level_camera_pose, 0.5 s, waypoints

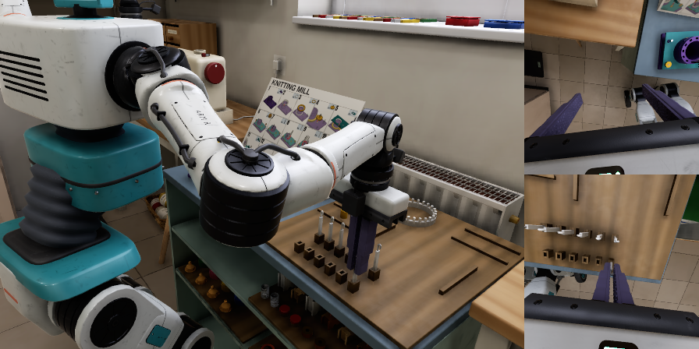R 181 445 589, 0 100 1, 59 1 -80, 7. L -389 229 1255, 0 100 0, 79 0 -61, 128. Base. Camera 1236, 1 41 91, 100 -1 0
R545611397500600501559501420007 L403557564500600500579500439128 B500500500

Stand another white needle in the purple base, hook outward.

R538599413500600500570500429000
